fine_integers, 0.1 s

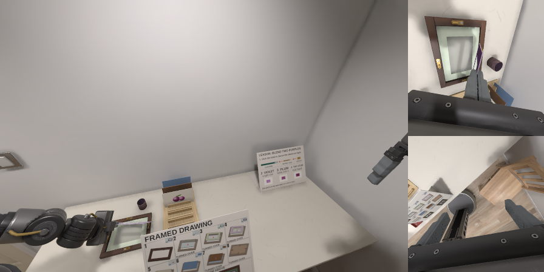R 451 -378 565, 0 0 -100, 0 -100 0, 110. L 337 493 151, 47 12 -87, 84 24 49, 0. Base. Head 14 32. Camera 135 24 822, 82 21 -53, 25 -97 0
45088,-37799,56457,-31414,5,-2,11000,33666,49268,15070,16667,22106,5660,16,0,0,0,2493,5602

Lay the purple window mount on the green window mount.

45225,-37927,56364,-31411,10,7,11000,31725,52514,13502,16712,21128,6474,15,-9,1,1,2483,5605
